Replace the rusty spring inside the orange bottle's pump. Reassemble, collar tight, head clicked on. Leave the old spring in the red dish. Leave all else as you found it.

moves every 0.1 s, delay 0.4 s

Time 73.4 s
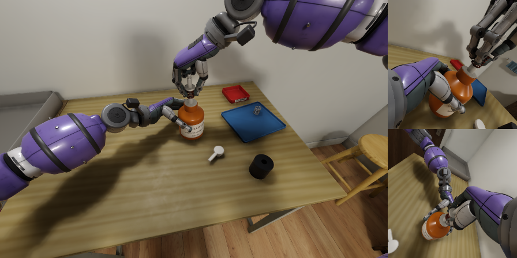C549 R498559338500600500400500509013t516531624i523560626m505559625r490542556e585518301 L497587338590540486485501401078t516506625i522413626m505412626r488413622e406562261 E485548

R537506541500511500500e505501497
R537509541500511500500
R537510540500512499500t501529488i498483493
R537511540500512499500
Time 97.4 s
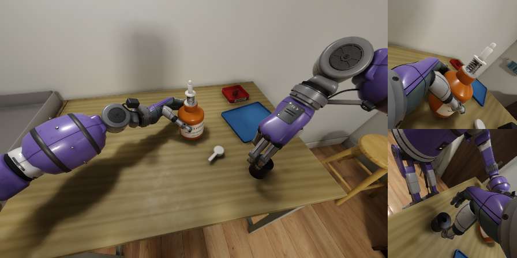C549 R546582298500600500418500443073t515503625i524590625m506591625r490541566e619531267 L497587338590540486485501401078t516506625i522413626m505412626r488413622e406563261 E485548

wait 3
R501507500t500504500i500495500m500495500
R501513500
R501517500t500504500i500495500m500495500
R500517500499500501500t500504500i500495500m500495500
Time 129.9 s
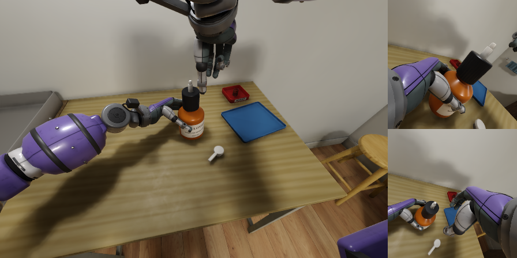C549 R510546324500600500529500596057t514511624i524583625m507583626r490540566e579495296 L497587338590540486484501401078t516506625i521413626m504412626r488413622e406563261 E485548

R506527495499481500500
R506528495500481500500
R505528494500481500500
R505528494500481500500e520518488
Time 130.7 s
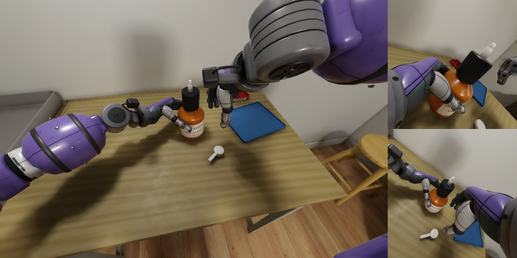C549 R516567317501600500472500596057t514511624i524583625m507583626r490540566e600514290 L497587338590540486484501401078t516506625i521413626m504412626r488413622e406563261 E485548

R504528496500481500500
R503525498500483500500
R502519499500487501500
R500512500500492501500
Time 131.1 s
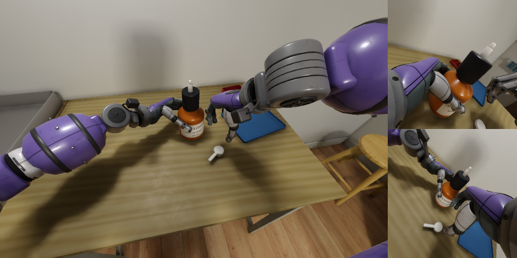C549 R518579315500600500445500584057t514511624i524583625m507583626r490540566e607523284 L497587338590540486484501401078t516506625i521413626m504412626r488413622e406563261 E485548

R500506501500496500500 Lt499473503
R500503501
R500501500
hold
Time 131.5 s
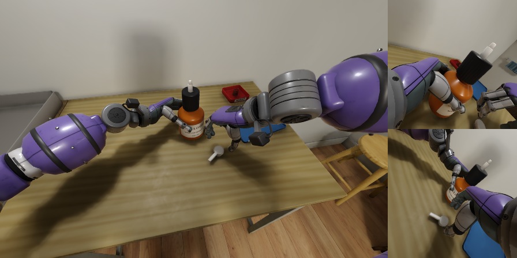C549 R519589314500600500428500569057t514511624i524583625m507583626r490540566e610527281 L497587338590540486484501401078t516506625i521413626m504412626r488413622e406563261 E485548

hold
hold
R500500500500499500500
hold
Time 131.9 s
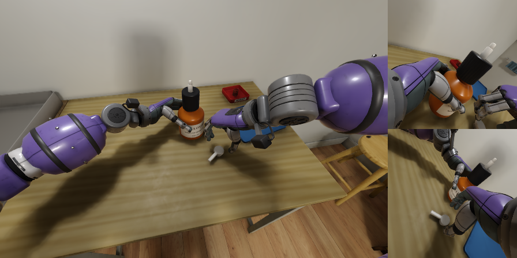C549 R519590314500600500426500568057t514511624i524583625m507583626r490540566e610527281 L497587339590540486485501401078t516506625i521413626m504412626r488413622e406563261 E485548

R500500501500500500500
hold
R499502500t501503500i500497500m500496499
R499510500t501505500i500495500m500494499
R500517500i500495500m500495500e496503504
R500519500t500505500i500495500m500495500
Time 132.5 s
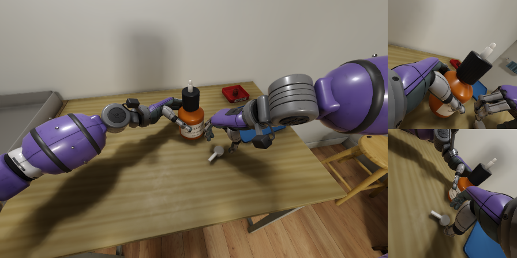C549 R519590314500600500426500567057t514511624i524583625m507583626r490540566e610527281 L497587339590540486485501401078t516506625i521413626m504412626r488413622e406563261 E485548

R500516500t500504500i500495500m500495500
R500509500t500504500i500495500m500495500
R500503500t500504500i500495500m500495500
Rt500504500i500495500m500495500
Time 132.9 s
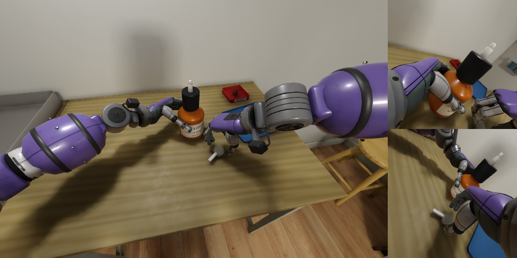C549 R519595314500600500426500567046t515516624i524577625m507577625r490540566e609528283 L497587338590540486485501401078t516506625i521413626m504412626r488413622e406563261 E485548

Rt500504500i500495500m500495500
Rt500504500i500495500m500495500
Rt500504500i500495500m500495500
Rt500504500i500495500m500495500
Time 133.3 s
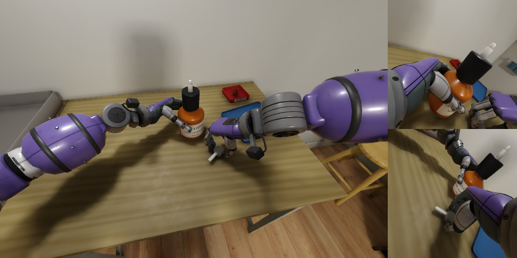C549 R519598314500600500426500567035t515520624i524571625m507570625r490540566e608529283 L497587338590540486485501401078t516506625i521413626m504412626r488413622e406563261 E485548

Rt500499500i500495500m499500500
Rt500501500i500499500m500499500
Rt501512497i499496498m500495498r500500499
Rt502522494i499492497m500490496r500500497
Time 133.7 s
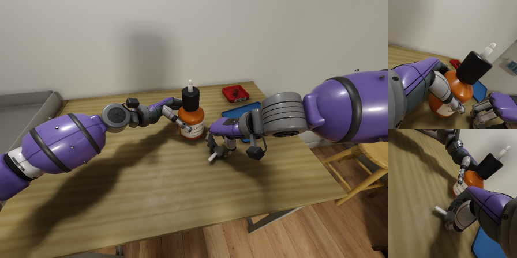C549 R519598314500600500426500567026t515523625i524565626m507565626r490540566e608529283 L497587338590540486485501401078t515506625i521413626m504412626r488413622e406563261 E485548

Rt501520495m499491497
Rr500500497
Ri498491498m500491497r500500497
R500498501m500491496
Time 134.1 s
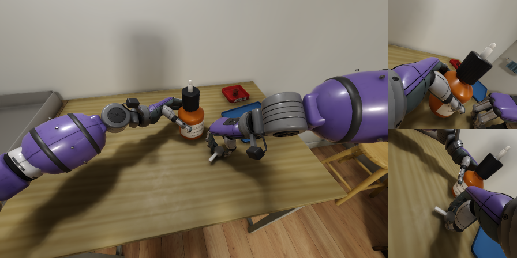C549 R519598314500600500426500567024t516525624i524564625m507564625r490540564e608529283 L497587338590540486485501401078t516506625i521413626m504412626r488413622e406563261 E485548

R500489501r500500497
R499478501500498500500
R497470503500493500500i499491497r500501497
R496466506500488500500
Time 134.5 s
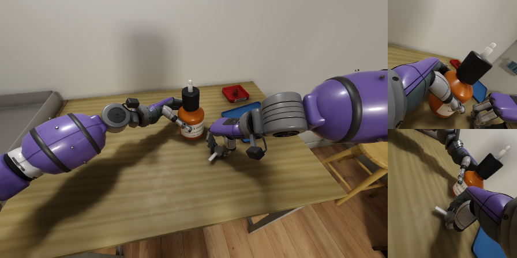C549 R519597314500600500426500567023t515526624i524564626m506564625r490540561e608529283 L497587338590540486485501401078t516506625i521413626m504412626r488413622e406563261 E485548

R494464508500485500500
R493461508500483500500t502518495r500501499e494482503
R492460508500481500500e493482505
R492459509499481500500e492485507
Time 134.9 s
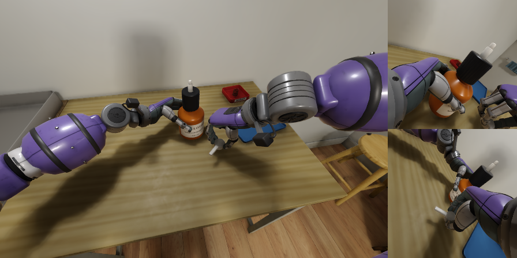C549 R518585315500600500420500560023t515525624i524563625m506564625r490541557e609525282 L497587338590540486485501401078t516506625i521413626m504412626r488413622e406563261 E485548

R493460509499481500500t502521494i498490497m500490496r500501499e489486509
R493460508500481500500t502523493m500489496e487485510
R492459508500481500500t503526492i498488496m499488495
R491461509500481500500
